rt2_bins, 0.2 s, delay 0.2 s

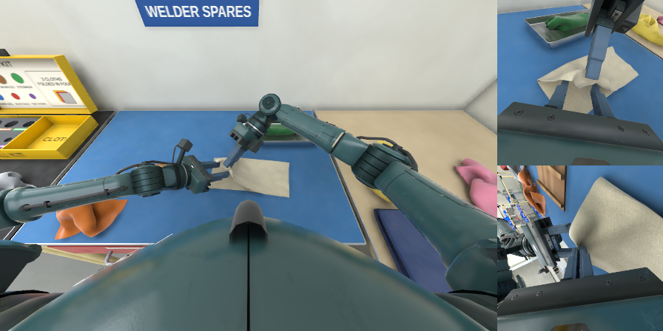R 429 62 880, -50 61 -61, 39 -47 -79, 3. L 424 88 856, 54 -66 -52, -77 -64 0, 42. Base. Head 0 52. Camera 105 0 1278, 62 0 -78, 0 -100 0

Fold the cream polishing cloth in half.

0 128 128 128 128 128 128 243 128 128 128 128 128 128 165 128 128 128 128 128
